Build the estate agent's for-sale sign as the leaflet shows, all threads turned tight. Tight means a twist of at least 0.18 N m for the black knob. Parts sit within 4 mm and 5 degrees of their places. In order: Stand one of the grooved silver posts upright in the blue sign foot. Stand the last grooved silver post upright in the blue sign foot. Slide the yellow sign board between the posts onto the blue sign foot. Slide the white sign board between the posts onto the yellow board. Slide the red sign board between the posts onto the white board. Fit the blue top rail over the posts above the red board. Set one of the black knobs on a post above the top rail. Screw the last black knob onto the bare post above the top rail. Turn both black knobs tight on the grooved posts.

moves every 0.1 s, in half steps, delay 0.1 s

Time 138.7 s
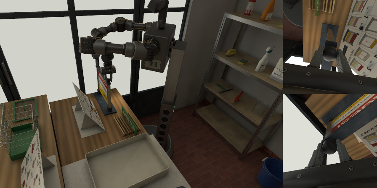C536 R417706642500600499502499400032e467617671 L451706573501600500402500479032e430611523

L500500500500628500500e499498502
L502500501500630500500
L502500501500628500500
L500500500501630498500e501498498
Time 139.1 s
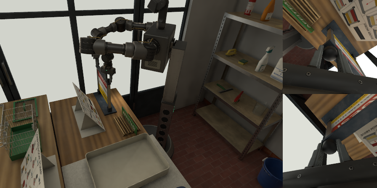C536 R416706642500600499502499400032e467617671 L451706573500600500415500553032e430611524

L500500500501630498500
L500500500501630498500
L502500501500630500500
L500500500500630500500e501498504
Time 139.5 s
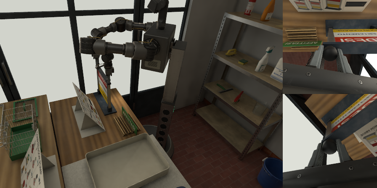C536 R416706642500600499502499400032e467617671 L451706573500600500488500599032e430611523

L500500500500630500500
L500500500500630500500
L500500500500630500500e499496502
L500500500500630500500
